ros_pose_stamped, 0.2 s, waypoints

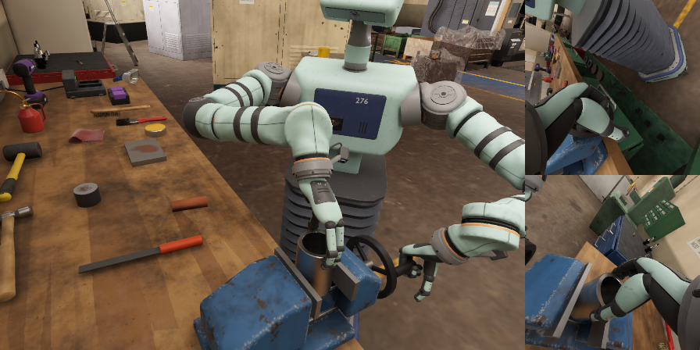R 569 0 1065, 6 -2 -100, 86 50 4, 64, tips 13 -2 105, 19 74 106, 4 76 106. L 481 177 934, 33 -9 -94, 70 69 18, 6, tips 12 -12 105, 15 -32 52, 1 -31 53. Camera 980 6 1430, -83 -23 -50, -28 96 4
right_pose: {position: {x: 0.5692, y: 0.0005, z: 1.0645}, orientation: {x: 0.498, y: 0.867, z: 0.006, w: 0.033}}
right_gripper: {position: 0.0640}
right_thumb: {thumb_x: 0.0134, thumb_y: -0.0016, thumb_z: 0.1046}
right_index: {index_x: 0.0192, index_y: 0.0741, index_z: 0.1056}
right_middle: {middle_x: 0.0044, middle_y: 0.0759, middle_z: 0.1059}
left_pose: {position: {x: 0.4805, y: 0.1769, z: 0.9336}, orientation: {x: 0.391, y: 0.903, z: 0.024, w: 0.175}}
left_gripper: {position: 0.0063}
left_thumb: {thumb_x: 0.0120, thumb_y: -0.0125, thumb_z: 0.1049}
left_index: {index_x: 0.0154, index_y: -0.0322, index_z: 0.0515}
left_middle: {middle_x: 0.0007, middle_y: -0.0306, middle_z: 0.0528}

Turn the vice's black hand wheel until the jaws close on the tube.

right_pose: {position: {x: 0.5596, y: -0.0023, z: 1.1245}, orientation: {x: 0.498, y: 0.867, z: 0.006, w: 0.034}}
right_gripper: {position: 0.0797}
right_thumb: {thumb_x: 0.0133, thumb_y: -0.0107, thumb_z: 0.1035}
right_index: {index_x: 0.0179, index_y: 0.0889, index_z: 0.1047}
right_middle: {middle_x: 0.0033, middle_y: 0.0905, middle_z: 0.1049}
left_pose: {position: {x: 0.4528, y: 0.2000, z: 0.9536}, orientation: {x: 0.388, y: 0.904, z: 0.018, w: 0.178}}
left_gripper: {position: 0.0752}
left_thumb: {thumb_x: 0.0131, thumb_y: 0.0088, thumb_z: 0.1039}
left_index: {index_x: 0.0186, index_y: -0.0721, index_z: 0.1070}
left_middle: {middle_x: 0.0048, middle_y: -0.0957, middle_z: 0.1029}
